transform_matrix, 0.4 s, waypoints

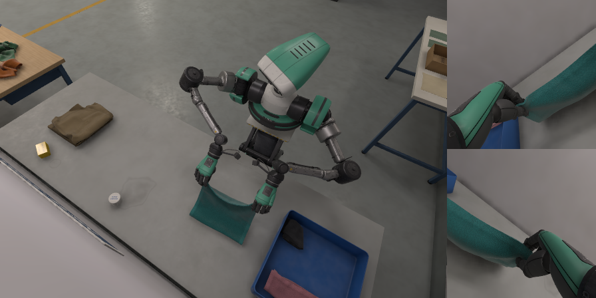R 574 -109 167, 26 0 -96, 96 0 26, 0, tips 16 44 122, 21 58 125, 4 56 124, -13 54 122, -27 56 110. L 567 151 173, 27 0 -96, -96 -1 -27, 0, tips 17 -42 126, 23 -56 127, 4 -47 126, -13 -46 121, -28 -49 110. Base. Camera 978 168 1161, -51 -25 -82, -50 86 5
right matrix: 0.002 0.965 0.263 0.574 1.000 -0.001 -0.003 -0.109 -0.003 0.263 -0.965 0.167; gripper: 0.000; thumb: 0.016 0.044 0.122; index: 0.021 0.058 0.125; middle: 0.004 0.056 0.124; ring: -0.013 0.054 0.122; little: -0.027 0.056 0.110
left matrix: 0.009 -0.962 0.275 0.567 -1.000 -0.010 0.001 0.151 0.002 -0.275 -0.962 0.173; gripper: 0.000; thumb: 0.017 -0.042 0.126; index: 0.023 -0.056 0.127; middle: 0.004 -0.047 0.126; ring: -0.013 -0.046 0.121; little: -0.028 -0.049 0.110
base: 0.000 0.000 0.000

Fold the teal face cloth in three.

right matrix: 0.001 0.965 0.261 0.536 1.000 0.001 -0.007 -0.109 -0.007 0.261 -0.965 0.135; thumb: 0.018 0.056 0.117; index: 0.020 0.050 0.122; middle: 0.005 0.053 0.123; little: -0.027 0.057 0.110
left matrix: 0.011 -0.962 0.271 0.528 -1.000 -0.010 0.002 0.151 0.001 -0.271 -0.962 0.139; thumb: 0.017 -0.069 0.116; index: 0.020 -0.037 0.120; middle: 0.004 -0.041 0.122
